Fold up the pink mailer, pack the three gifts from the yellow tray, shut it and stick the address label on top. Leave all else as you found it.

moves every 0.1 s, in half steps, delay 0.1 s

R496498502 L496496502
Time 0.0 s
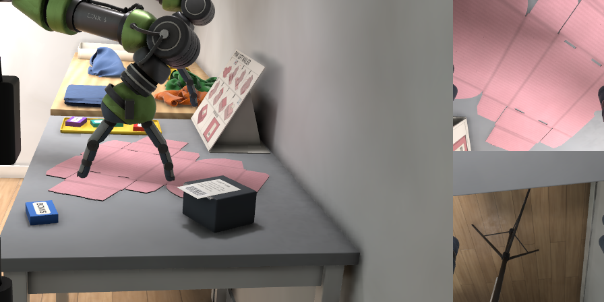C517 R457587494500600500598500518126t500425646i512574647m488574647e396509526 L461578610500600500402500482126t500575645i512426647m488426647e402486633

L496496502
hold
L493498503
R499496502
hold
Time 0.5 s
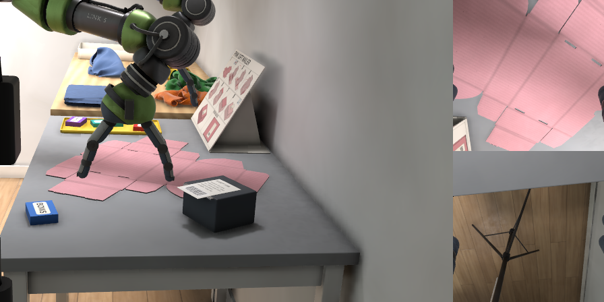C517 R457587494500600500598500518126t500425646i512574647m488574647e396509526 L462578610500600500402500482126t500575645i512426647m488426647e403486633

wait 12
R499500504500502497500t500501500i500499500m500499500 L491500499501500498500t500499500i500501500m500501500
R514504525495508487500t500509500i500491500m500491500 L480516483508504489500t500491500i500509500m500509500
R533508547491514474500t500512500i500488500m500488500 L464534465516506477500t500488500i500512500m500512500
R543510567489520463500t500511500i500489500m500489500 L447540450521508466500t500489500i500511500m500511500
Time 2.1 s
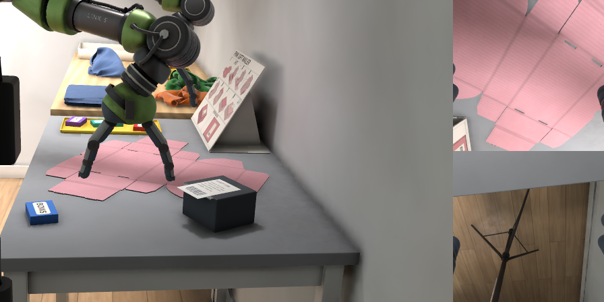C517 R459588495503600499599497516120t500430646i512568647m488568647e394510528 L461580609502600502401503483121t500570646i512432647m488432647e397492632

R545508576492524460500t500510499i500490499m500490499 L435536450520508461500t500489500i500511500m500511500
R542504579494528459500t500511500i500489500m500489500 L427524454517508458500t500489500i500511500m500511500
R540500582498530462500t500511500i500489500m500489500 L420512461516508457500t500489500i500511500m500511500
R536496584499532463500t500504500i500497500m500497500 L414496469513506458500t500489500i500511500m500511500
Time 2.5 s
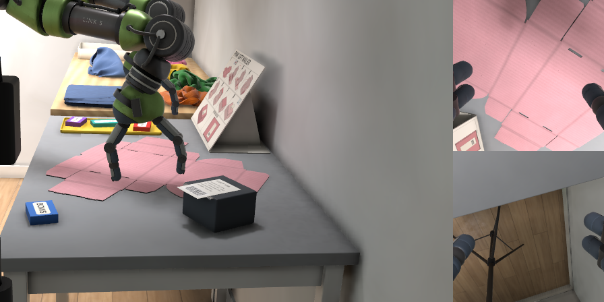C517 R467589507525597492597476503093t500444646i512554647m488554647e387514534 L451586601524596513404526489093t500556646i512446647m488446647e375509630

R531492585504532463500t500514500i500489500m500489500 L407482476511504456500t500489497i500511496m500511496
R523488585507534466500t500502500i500499500m500499500 L399464487507502456500t500489493i500511492m500511492
R518484586510534468500t500514499i500489500m500489500 L395450497502502455500t500490490i500509491m500509491
R509480587514536470500t500497500i500501500m500501500 L395434507499500456500t500492499i500506499m500506499
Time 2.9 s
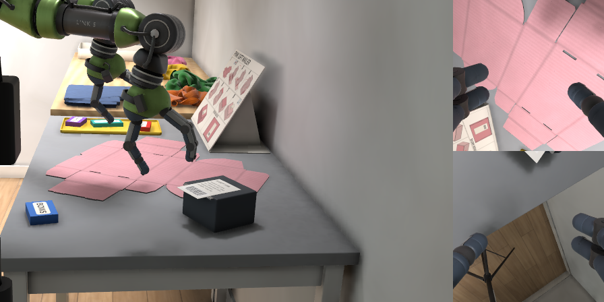C517 R473588521541590487589457484076t500453646i512547647m488547647e380518539 L436582597547586518413549494065t500542642i512460642m488460642e350519638

R504478588515536472500 L398424516497500459500t500498497i500502497m500502497
R497476588518536474500 L402416524495500462500t500494499i500504499m500504499
R492474587522536476500 L409412529494500464500t500486494i500511496m500511496
R486472586525536478500 L414410532490498466500t500500499i500499500m500499500
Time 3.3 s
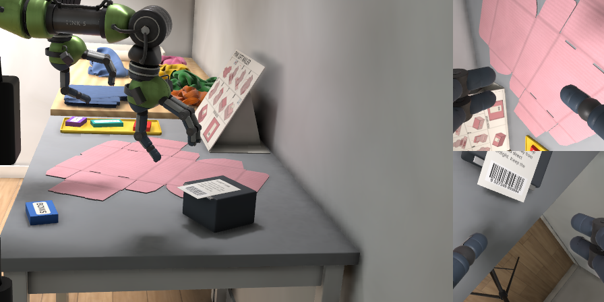C517 R474584536552584485575446462078t500452646i512547647m488547647e371520542 L420570599566573517427568493052t500535638i512465638m488465638e331523652

R482472585527536480500 L423412534490498469500t500495497i500504498m500504498
R475472585529536484500 L446436525493498478500t500508500i500494500m500494500
R469470586531534487500 L470464515t500500499i500500499m500500499
R463468584533534491500 Lt500494497i500504498m500504498
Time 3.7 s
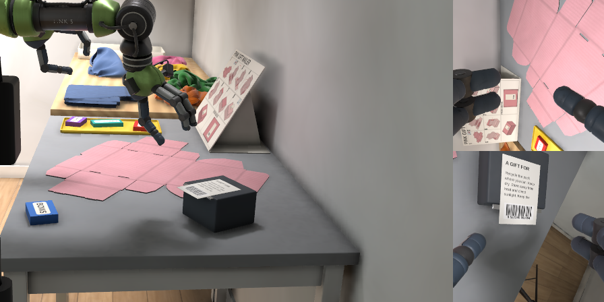C517 R471580550558580485559446440079t500451646i512547647m488547647e362522544 L408556604577562514439578489048t500532635i512467637m488467637e321521663

R461468580533534494500 L499498502500500500500i500506498m500506498
R456468579537532497500 L501500498t500506500i500497499m500497499
R452466579537532499500 Li500494500m500494500
R446464580538530502500 Lt500509501
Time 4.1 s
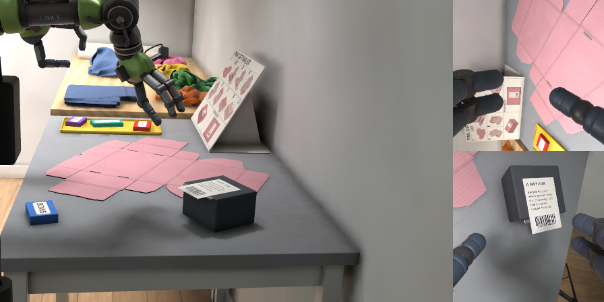C517 R465575563558581489544458420079t500451646i512547647m488547647e354523544 L408556604577562514439579489045t500530634i512469635m488469635e321521663

R445462578538528505500
R440462578540526506500
R437462576540526509500
R437460573539526510500
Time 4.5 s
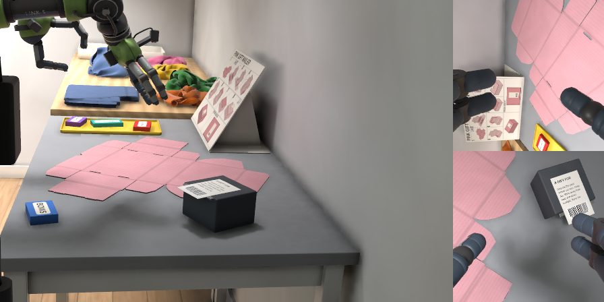C517 R456568577554584498530479407079t500451646i512547647m488547647e345522542 L408556604577562514439579489055t500536634i512465635m488465635e321521663

R438462567538524512500
R454472548527516510500
hold
hold
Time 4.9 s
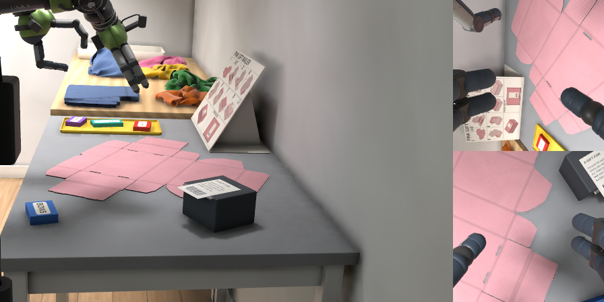C517 R446563587549587508518499402079t500451646i512547647m488547647e340522540 L408556604577562514439579489055t500536634i512465635m488465635e321521663

R499498502
hold
hold
hold
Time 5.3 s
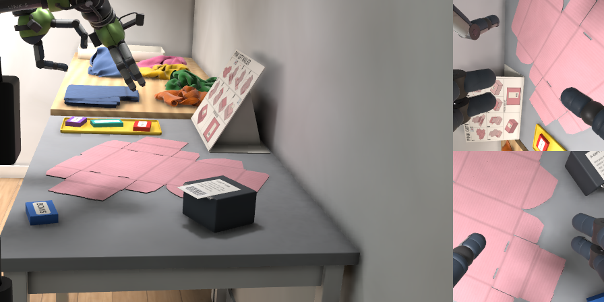C517 R446563588549587509518500402079t500451646i512547647m488547647e340522540 L408556604577562514439579489055t500536634i512465635m488465635e321521663

hold
R496498499 L494498501
hold
hold
hold
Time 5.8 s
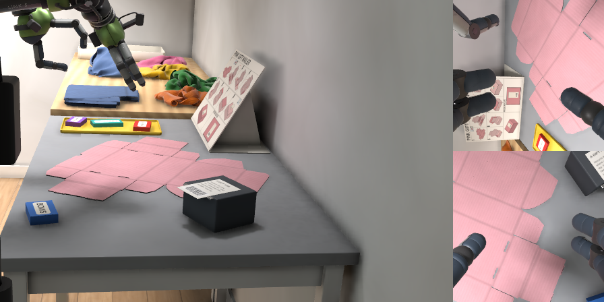C517 R446563587549587509518500402079t500451646i512547647m488547647e340522540 L408556604577562514439579489055t500536634i512465635m488465635e321521663

hold
B500506495
B499515487
R498498503 B499527476
B499538467
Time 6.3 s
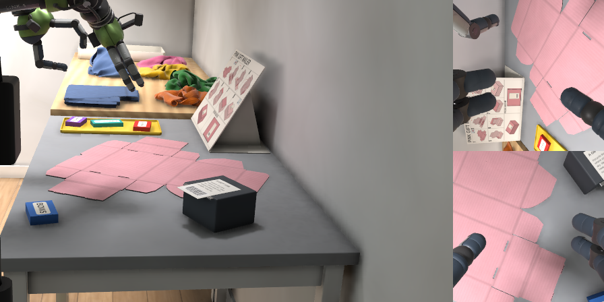C517 R445563587549587508515500401079t500451646i512547647m488547647e337522545 L407556605578562512439579491055t500536634i512465635m488465635e322521668

B499548458
B499556452
B499562446
B499566443
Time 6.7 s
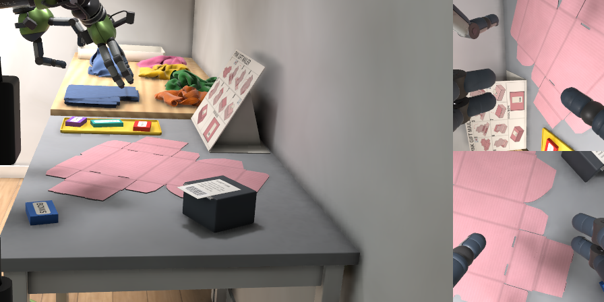C517 R438562594550587501502500400079t500451646i512547647m488547647e326522565 L404556617579562501438579499055t500536634i512465635m488465635e328521689

L500500497 B500567441
B500567441
B500565443
B499561447
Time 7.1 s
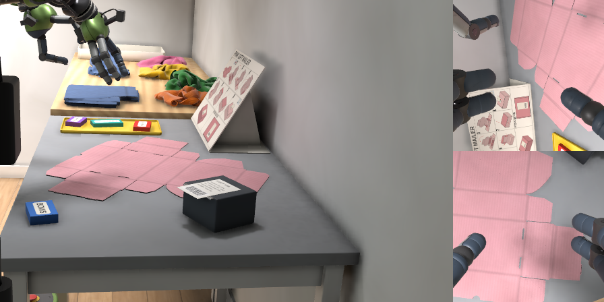C517 R433563601549587492485500401079t500451646i512547647m488547647e317522591 L402556629578562488439579509055t500536634i512465635m488465635e339521713

B499555452
B499547459
B499537467
B499526476
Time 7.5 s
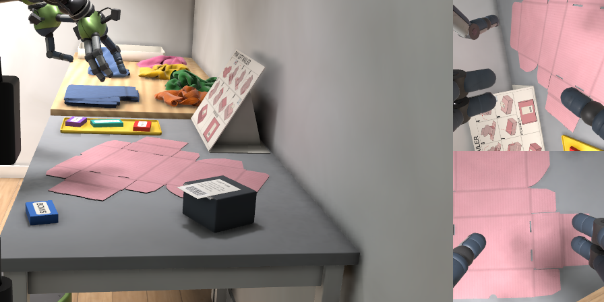C517 R429562608548587486473499404079t500451646i512547647m488547647e313522611 L402556640576562479441579516055t500536634i512465635m488465635e350521730

B499515486
R497500493501500498500
R496500495
hold
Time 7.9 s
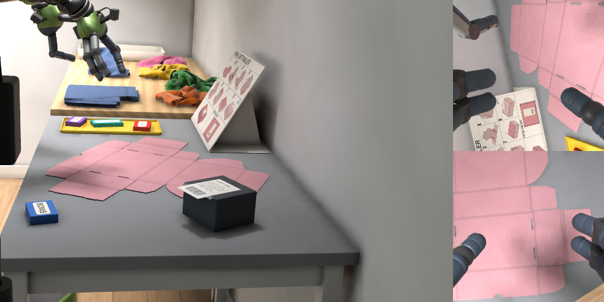C517 R429563608548587485471500404079t500451646i512547647m488547647e312522615 L402556640575562477441579518055t500536634i512465635m488465635e353522733

hold
hold
hold
hold
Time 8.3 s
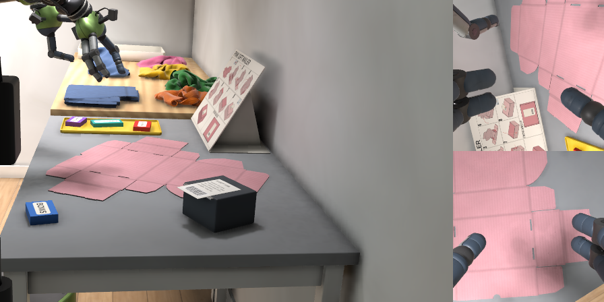C517 R429563608548587486471500404079t500451646i512547647m488547647e312522615 L402556640575562477441579518055t500536634i512465635m488465635e352521733

hold
hold
hold
R497502500 L497502500
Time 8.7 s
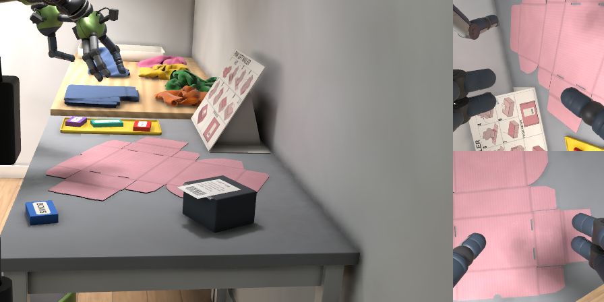C517 R429563608548587486471500404079t500451646i512547647m488547647e312522615 L402556640575562477441579518055t500536634i512465635m488465635e352521733

R499510502e500512500 L499510502e500512500
R499524502e500526500 L499524502e500526500
R499540502e500542500 L499540502e500542500
R499554502e500550500 L497554500e500550500
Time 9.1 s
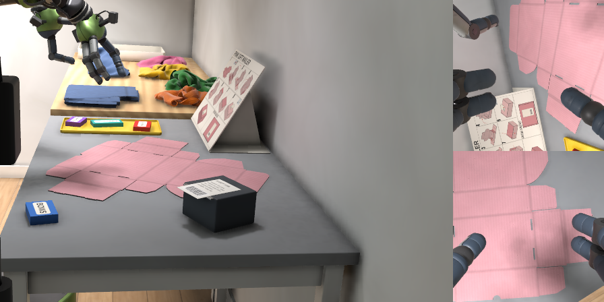C517 R429566608548587486471500404079t500451646i512547647m488547647e312525615 L402559640575562477441579518055t500536634i512465635m488465635e352525733

R497562500e500554500 L497564500e499554502
R497564500e500554500 L497564500e499554502
R497560500e500554500 L499560502e499554502
R499556502e500554500 L499554502e500554500
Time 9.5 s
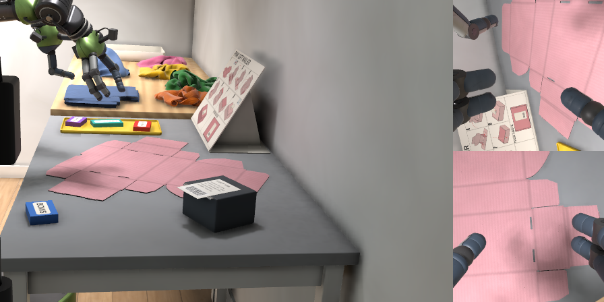C517 R429577608548587486471500404079t500451646i512547647m488547647e312534615 L402570640575562477441579518055t500536634i512465635m488465635e352534733

R499552502e500554500 L499552502e500554500
R499552502e500554500 L499552502e500554500
R497550500e500554500 L497552500e500554500
R497550500e500554500 L497550500e500554500
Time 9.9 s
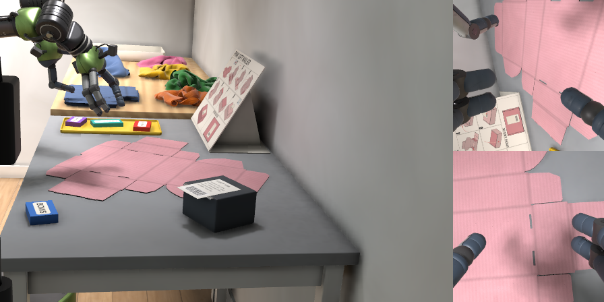C517 R429586608548587486471500404079t500451646i512547647m488547647e312543615 L402579640575562477441579518055t500536634i512465635m488465635e352543733

R497550500e500554500 L497550500e500554500
R499552502e500554500 L499550502e500554500
R499552502e500554500 L500554500e500554500
R499548502e500554500 L499550502e501554498
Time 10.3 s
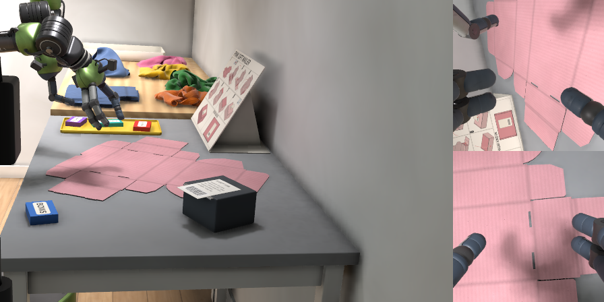C517 R429595608548587486471500404079t500451646i512547647m488547647e312552615 L402587640575562477441579518055t500536634i512465635m488465635e352552733

R499538502e500554500 L497540500e500554497
R497524500e500538500 L497522500e501538498
hold
hold
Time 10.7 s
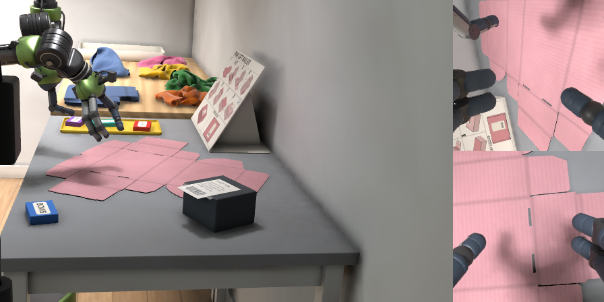C517 R429600608548587486471500404079t500451646i512547647m488547647e312559615 L402593640575562477441579518055t500536634i512465635m488465635e353559733

hold
R519526518502500514500 L497524500503500510500
R540552533505500528500 L498548499507500522500
R560572547508500540500 L500568497510500531500
R564580552509502543500 L501572496510500534500
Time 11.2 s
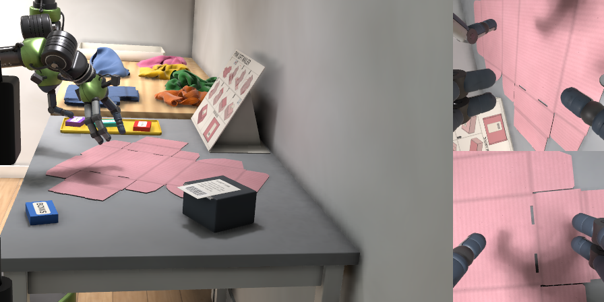C517 R432605611540591487471499404079t500451646i512547647m488547647e322560613 L402597640571567478436574520055t500536634i512465635m488465635e352559730

R562582551509502543500 L501574496510500531500
R556580549508500540500 L498574496508500530500
R539568535506500529500 L498572499509500526500
R519554521 L498572499507500522500
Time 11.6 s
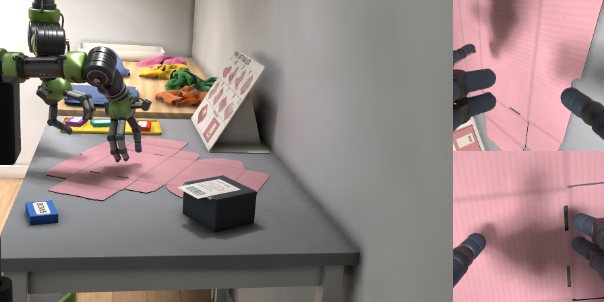C517 R442619620516598491471496404079t500451646i512547647m488547647e343558612 L402610639558580483424560523055t500536634i512465635m488465635e353559725

R506544509 L501568498504500515500
R498538503 L501562498
R500526500 L502542501
hold
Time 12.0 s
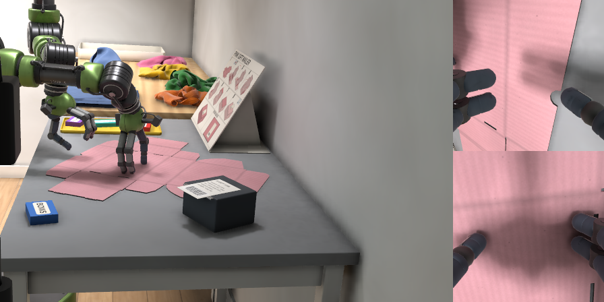C517 R444625622513599493471497404078t500452645i512547647m488547647e346557612 L402621639551585485419553525055t500536634i512465635m488465635e354560722

Rt500498500 L503506500
Rm500501500
R497520498
Rt500497501
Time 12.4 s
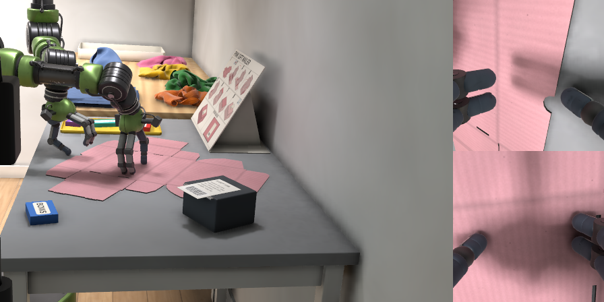C517 R444625622513599494471498404078t500452645i512547647m488548646e347557612 L402623639551585485419553525055t500536634i512465635m488465635e354560722

hold
Rm500501501
Rt500497501 L506500499
Rt500496501
hold
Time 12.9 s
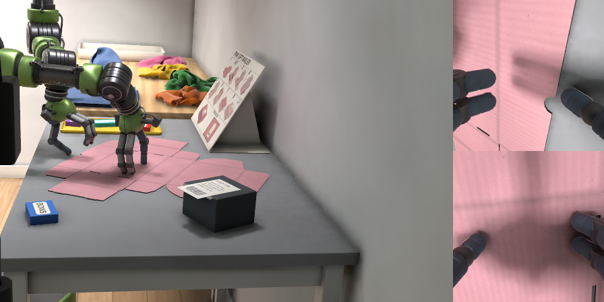C517 R444625622513599494471498404078t500452645i512547647m488547646e347557612 L402623639551585484419553525055t500536634i512465635m488465635e354560722

hold
Rm500502501
Rt500496500
Rt500495500
R497522500 L503504500
R497528500m500503501 L506512495
R497530500 L512516494
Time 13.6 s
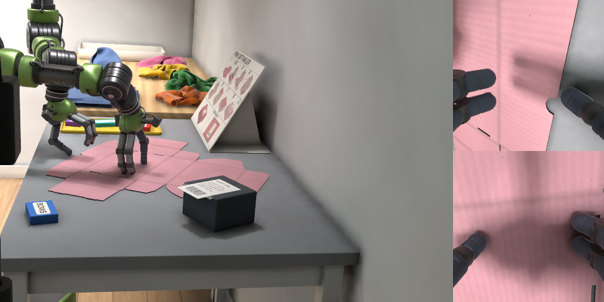C517 R444625622513599494471498404078t500452645i512547647m488547646e347557612 L403623639551585485419553525055t500536634i512465635m488465635e354560721

L519512491
Rt500494500 L526506491
R497530498 L531504490
L530502492t500502501
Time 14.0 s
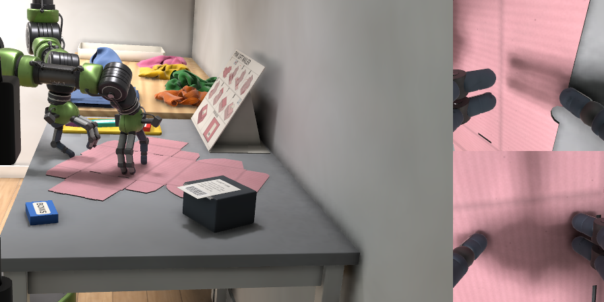C517 R444625622513599494471498404078t500452645i512547647m488548646e347557612 L405624637550585485418552525055t500537633i512465635m488465635e355560719

Rt500493501m500503501 L525502493
L521498495
Rt500493501 L517492497499500494500t500495502
L515482496t500493501
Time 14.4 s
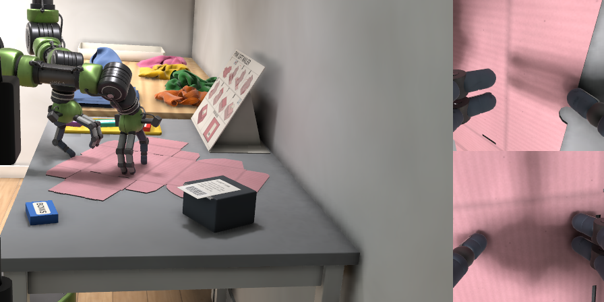C517 R444625622514599494471498404078t500452646i512547647m488547646e347557612 L407623637549586485418552525061t500543634i512465635m488465635e356560718

Rt500492500 L515474496499500492500t500491501
L515466496497500493500t500488500
Rm500504501 L519464494497500493500t500486499
L523462492497500493500t500485498
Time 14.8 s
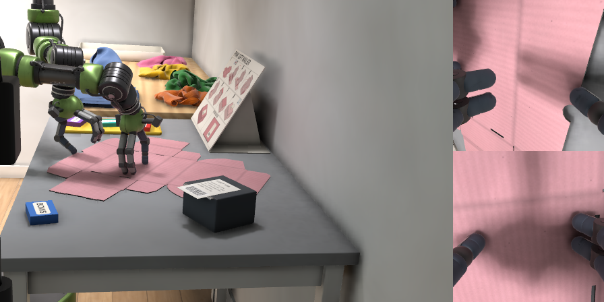C517 R444625621514599494471498404080t500450645i512547647m488547646e347557612 L408618637551584485419554525063t500545636i512465635m488465635e356560718

L526464491497500493500t500483497
L530468489496500492500t500482497
Rm500505501 L530474489t500481496
Rt500495500 L518480505497500490500t500481496
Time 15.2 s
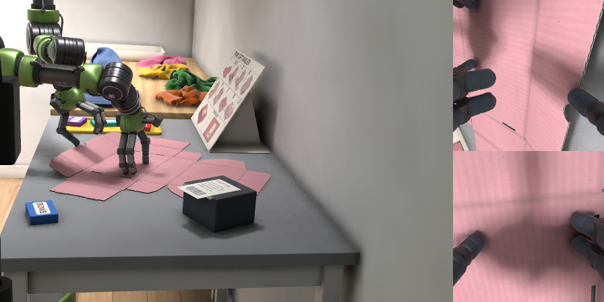C517 R444625621514599493471498404080t500450645i512547647m488547646e347557612 L410613636553583484420555525060t500541635i512465635m488465635e356560718

L493482541495498489500t500481496
L475498573497498490500
L465522591498500499500t500503501
L475550585501500506500t500511503
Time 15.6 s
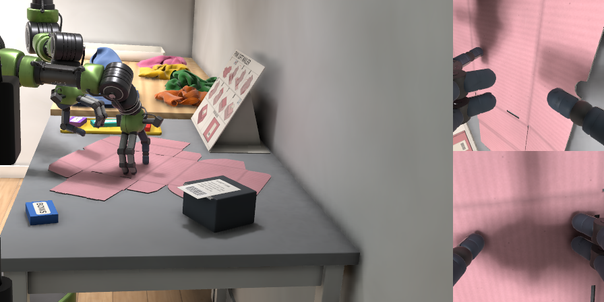C517 R445625621513599493471498404080t500450645i512547647m488547646e347557612 L407611645556581483422559523043t500525631i512465635m488465635e351559727

Rt500496501 L488574572505500511500t500512503
Rm500505501 L498572555505500511500
Rm500505501 L501550533
Rm500505501 L502522514502500504500
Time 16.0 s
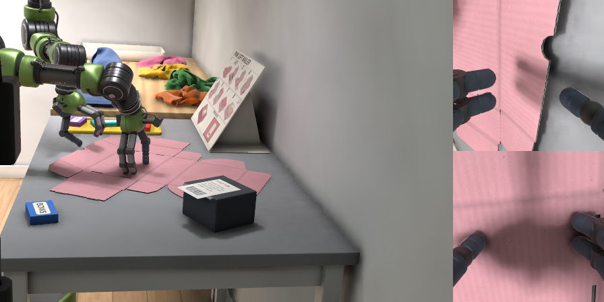C517 R445625622514599494471498404080t500451646i512547647m488548647e347557612 L406622655552584484419554525054t500536634i512465635m488465635e347558733

hold
L500502500
hold
L503502500
R488534499 L515504496
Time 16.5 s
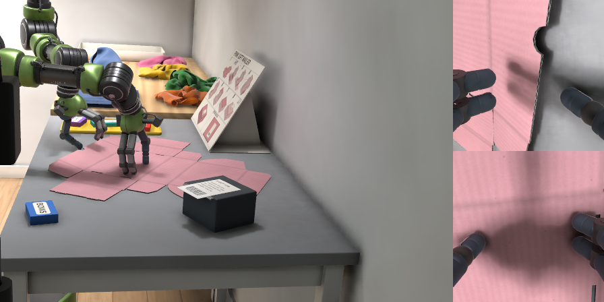C517 R445625622514599494471498404080t500451646i512547647m488548647e347557612 L406623656551585485419553525055t500536634i512465635m488465635e347558733

L532506493
R488536499t500496500 L551504487
L560500484498502499500
L556480483497502493500
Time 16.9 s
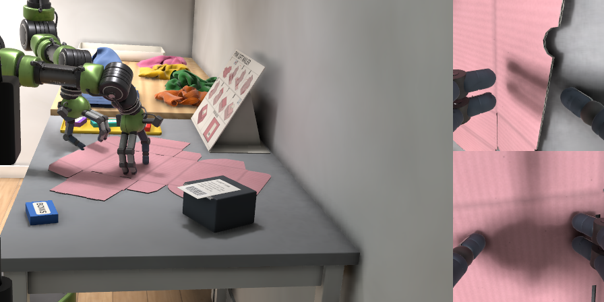C517 R445625622514599493471498404080t500451646i512547647m488548647e347557612 L411624655551585485419553525055t500536634i512465635m488465635e349559728

L546458486495500487500
Rm500505501 L545440492494500481500
L551436497492500477500
L564444503493500475500
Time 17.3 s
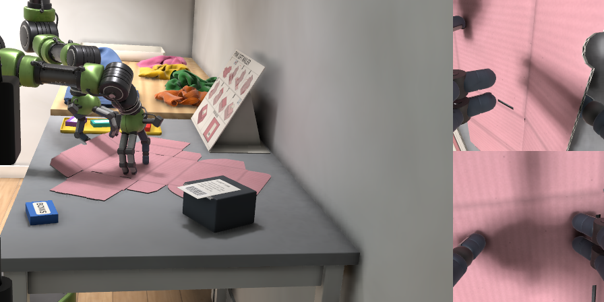C517 R445625622514599493471498404080t500451645i512547647m488548647e347557612 L418617653557580482423560524058t500540635i512465635m488465635e349559727

L575454509492500473500t500495499
L584474510495500479500t500494499
L588492511t500493499
L581510506t500493499
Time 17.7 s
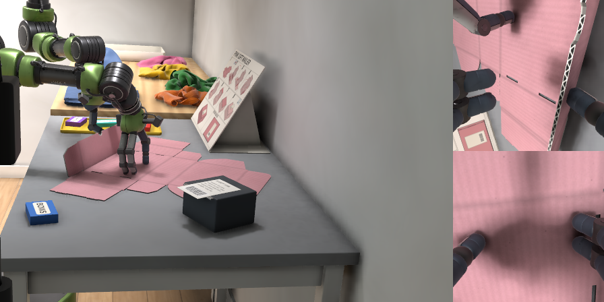C517 R445625622514599493471498404080t500451645i512547647m488548647e347557612 L430610654567572479432570521058t500540634i512465635m488465635e349559726

L568520504t500493499
L549528500
L532530496
L520526497
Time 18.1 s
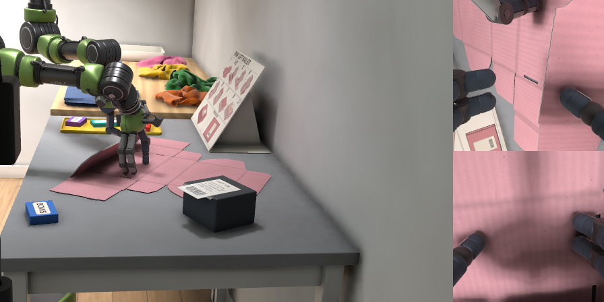C517 R445625622514599493471498404080t500451645i512547647m488548647e347557612 L440613655567571479432571521052t500534633i512465635m488465635e352560722

L510514497t500502505i500497504m500497504
L496476502t500509514i500492510m500492510
L480436508498498499500t500511515
L468416514492494504500t500512512i500495506m500495506
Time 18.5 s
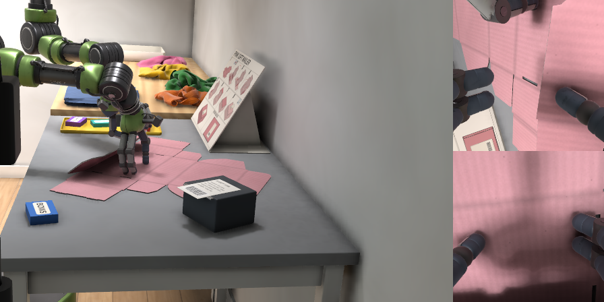C517 R445625622514599493471498404080t500451645i512547647m488548647e347557612 L440612655567571479432570521059t500535640i512459642m488459642e352560722

L459416520486488512500t500512506i500497503m500497503
L462438520479482519500t500508503
L467462519474478526500
L476482517470474528500t500501499
